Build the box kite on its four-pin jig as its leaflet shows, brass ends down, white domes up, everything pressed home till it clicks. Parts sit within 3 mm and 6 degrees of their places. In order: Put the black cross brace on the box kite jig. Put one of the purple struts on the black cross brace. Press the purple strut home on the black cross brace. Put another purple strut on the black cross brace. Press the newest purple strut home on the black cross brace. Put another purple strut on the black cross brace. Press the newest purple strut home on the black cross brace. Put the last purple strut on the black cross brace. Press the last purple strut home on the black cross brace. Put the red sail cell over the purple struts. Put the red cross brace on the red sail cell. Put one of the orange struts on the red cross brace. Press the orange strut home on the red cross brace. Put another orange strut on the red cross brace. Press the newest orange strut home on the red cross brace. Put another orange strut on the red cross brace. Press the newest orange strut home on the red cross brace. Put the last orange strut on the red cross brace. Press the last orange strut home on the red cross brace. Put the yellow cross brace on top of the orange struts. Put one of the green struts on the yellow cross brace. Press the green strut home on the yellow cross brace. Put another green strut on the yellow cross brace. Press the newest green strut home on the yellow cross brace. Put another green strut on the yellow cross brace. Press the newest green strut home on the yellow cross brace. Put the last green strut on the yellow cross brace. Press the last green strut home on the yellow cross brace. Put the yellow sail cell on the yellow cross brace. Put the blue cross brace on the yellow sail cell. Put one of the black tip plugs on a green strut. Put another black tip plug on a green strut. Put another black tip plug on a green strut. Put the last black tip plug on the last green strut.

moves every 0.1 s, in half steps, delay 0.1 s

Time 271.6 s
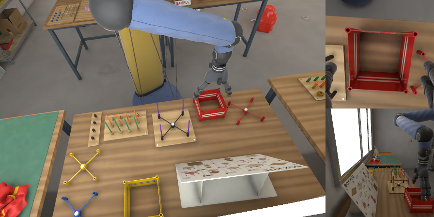C553 R554688410500600500599500514152t500408676i515591678m485590678e463554379

R500534503e505520507
R499530504
R500516503
hold
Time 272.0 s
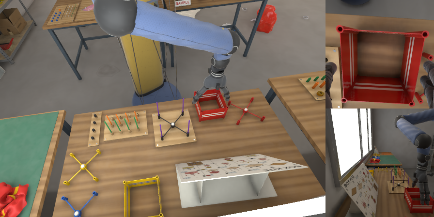C553 R554695410500600500599500514152t500408676i515591678m485590678e464558380

hold
hold
Rt500505500i500495500m500496500
Rm500495500
Rt500505500i500495500m500495500
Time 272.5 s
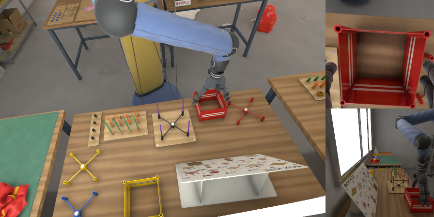C553 R554695410500600500599500514152t500411677i515588678m485588678e464558380

R500498503t500504500i500496500m500496500
Rt500504500i500495500m500496500
Rt500503500i500496500m500496500
Rt500503500i500496500m500496500
Rt500503500i500496500m500496500
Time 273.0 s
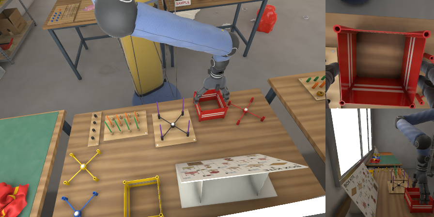C553 R554695410500600500599500514140t500417676i515579678m485579678e464558380

Rt500498500i500499500m500501500
Rt500502501i500499500m500499500
Rt500507502i500496501m500496501
Rt500511503i500494502m500492502
R500494503m500493502
R500478503t500510502i500492502m500492502
R500458503
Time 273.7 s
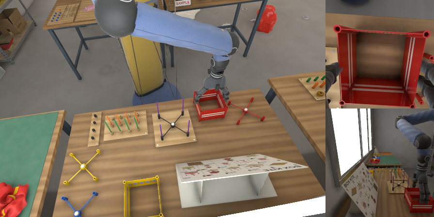C553 R554694410500600500599500514138t500419677i515579679m485579679e463557379

R499434502t500509501
R493416499m500491501e484448485
R485402493e477434481
R476398491
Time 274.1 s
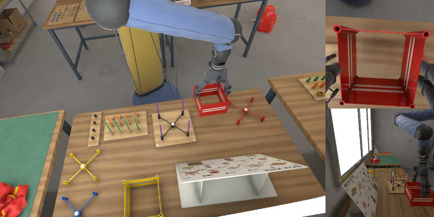C553 R552677409501600500599499514138t500419677i515579679m485579678e459546376

R472400488
R467404484
R456412478e447442483
R441424471e437440483
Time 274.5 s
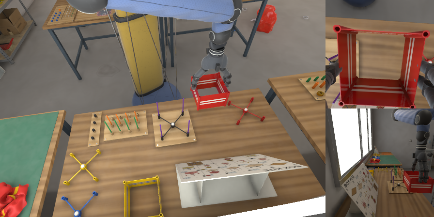C553 R545657405501600499599499514138t500419677i515579679m485579678e449533372

R426444464
R416466458e422438489
R409480453
R409488453
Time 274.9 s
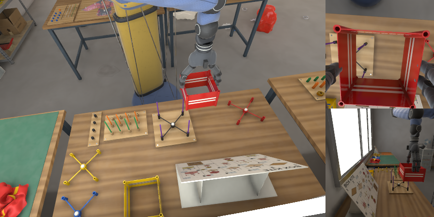C553 R527649396501600499599499514138t500419677i515579679m485579678e431521369

R408494455e401496496
R409492453e403490500
R412492456e408492503
R419496461
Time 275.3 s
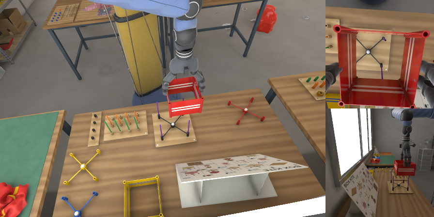C553 R508648385500600500599500514138t500419677i515579679m485579678e410519369

R444508474
R470518486
R491514495
hold
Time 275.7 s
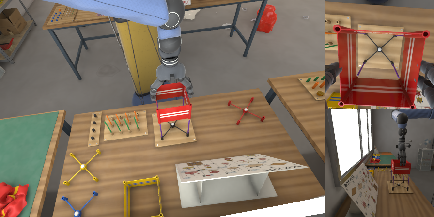C553 R499651381500600500599500514138t500419677i515579679m485579678e402521370

R500498503499500502500
hold
hold
R500502503
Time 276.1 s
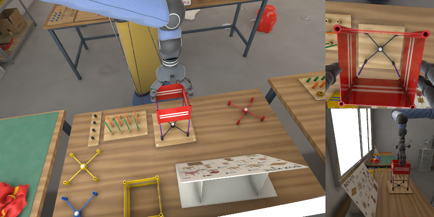C553 R499651381500600500599500514138t500419677i515579679m485579678e402521370

R503506502502500501500
R505506504
R505506504502502501500
R503506502
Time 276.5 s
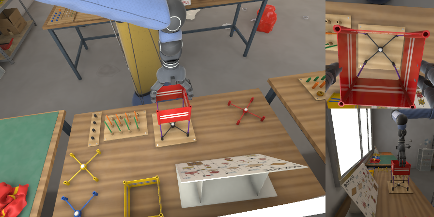C553 R500653381499600501599501513138t500419677i515579679m485579678e403522369

R503506502
R502506504
R500506503
R500508503
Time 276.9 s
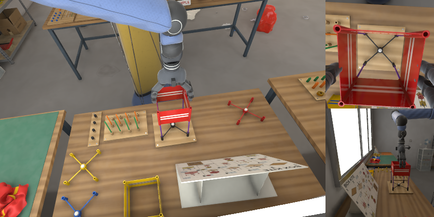C553 R500655381499600501599501513138t500419677i515579679m485579678e404523369

R500508503
R500508503
R500506503
hold
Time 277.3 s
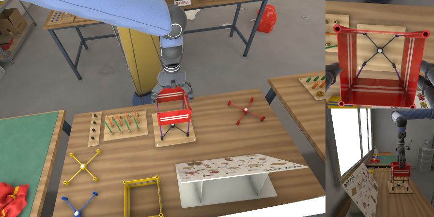C553 R500657381499600501599501513138t500419677i515579679m485579678e404525369

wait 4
R502498504
hold
hold
hold
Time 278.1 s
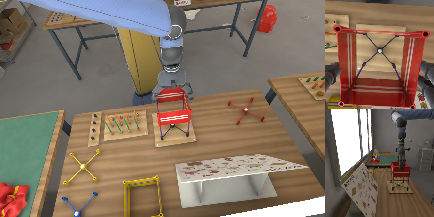C553 R500657381499600501599501513138t500419677i515579679m485579678e404525369

R500514503e505508497
R500534503e507518498
R500548503e511528499
R500550503500500500500
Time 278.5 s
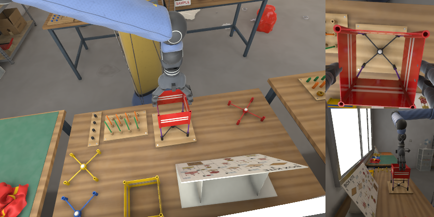C553 R500664381499600501599501513138t500419677i515579679m485579678e406528369

R500552503
R500552503
R500552503
R500550503
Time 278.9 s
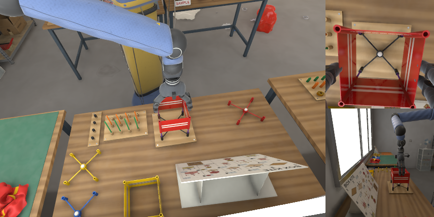C553 R500676381498600502599501513138t500419677i515579679m485579678e409535369

R500546503e509530502
R500538503e509524502
R499520504e502516501
R500506503e497508500
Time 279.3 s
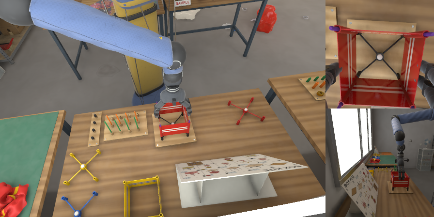C553 R500684381498600501599501513138t500419677i515579679m485579678e410540369

R500498503
Ri500494501m500492502
Rt500507502i500495501m500494502
Rt500502501i500498501m500498501
Rt500499500i500501500m500501500
R500496503t500498500i500502500m500502500
Rt500497500i500503500m500503500
Rt500496500i500504500m500504500
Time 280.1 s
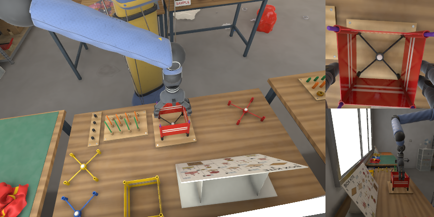C553 R500684381499600501599501513144t500415676i515582678m485582678e410540369

Rt500495500i500505500m500506500
Ri500504500
Ri500503500
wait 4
R500496503
R500492503
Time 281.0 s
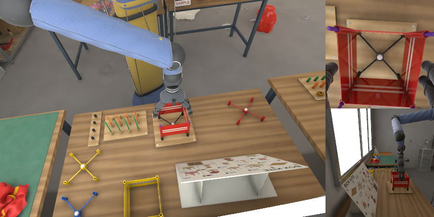C553 R500684381499600501599501513152t500411676i515588678m485587678e410540369

R500480503
R500466503
R500450503
R502440504
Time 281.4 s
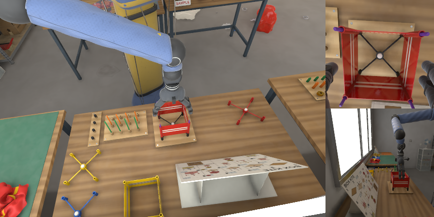C553 R500676381499600501599501513152t500411676i515588678m485587678e408537369

R503446502e496468499
R500462503
R500480503
R500492503
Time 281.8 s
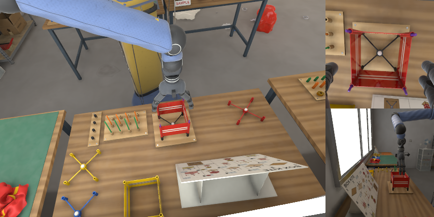C553 R500670381499600501599501513152t500411676i515588678m485587678e407531369

hold
hold
R522498507t500505500i500496500m500495500
R548498513t500513500i500488500m500487500
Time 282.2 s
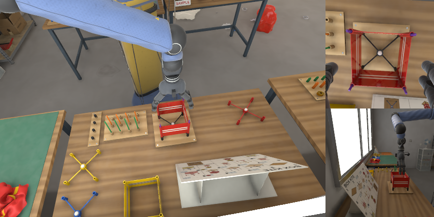C553 R502669381499600501599501513152t500412676i515586678m485586678e409532369

R578498518t500513500m500488500
R597498523t500509500i500490500m500488500e590510500
R605500525t500506500i500490500m500488500e604508504
R608500525t500505500i500489500m500488500e603514508
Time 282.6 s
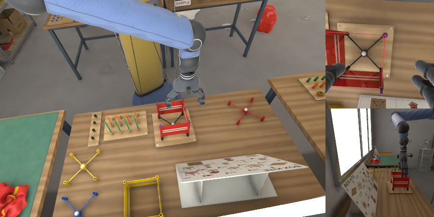C553 R521670385498600501599502513123t500426677i515572679m485570678e428533369

R607506526t500506500i500489500m500488500e602518513
R604514527498500499500t500507500i500489500m500488500e597522516
R604522524t500508500i500489500m500488500e598530522
R604528524t500508500i500489500m500488500e597532526
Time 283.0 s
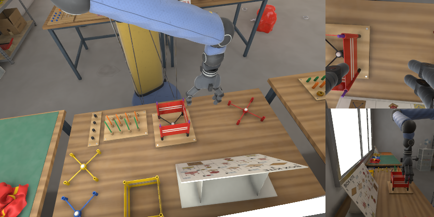C553 R543673390498600501599502513100t500434677i515558678m485555678e450538373

R602534523t500509500i500489500m500488500e593534531
R599538523497500498500t500509500i500489500m500488500e595540535
R599536523t500509500i500488500m500488500e594536539
R599538523t500509500i500488500m500488500e595538545
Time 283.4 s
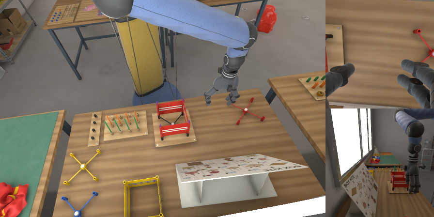C553 R565681395498600501599501513076t500445677i515545678m485541678e472545380

R599538523t500510500i500488500m500495500
R599536523t500512500i500494500m500495500
R599538523t500512500i500494500m500497500
R601538521497498498500t500512500e596538572
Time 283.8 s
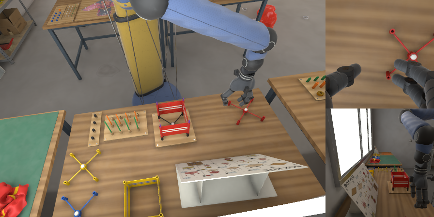C553 R587690399498600501599501513053t500458677i515535679m485533678e492553392

R599536523t500502499i500496499m500497499e596536579
R593534521t500504499i500494499m500495499e588538583
R567534515497500498500i500498500m500499500
R538530510t500507499i500496499m500497500
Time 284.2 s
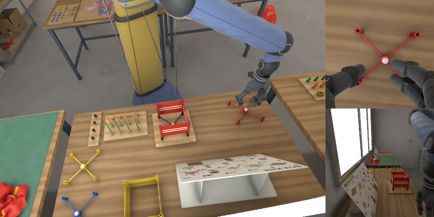C553 R606699404499600501599501514043t500464676i515529678m485529677e510561409

R513516503t500502500i500502500m500502500
R502504501t500501500m500502500
Rt500500501
Rt500500501
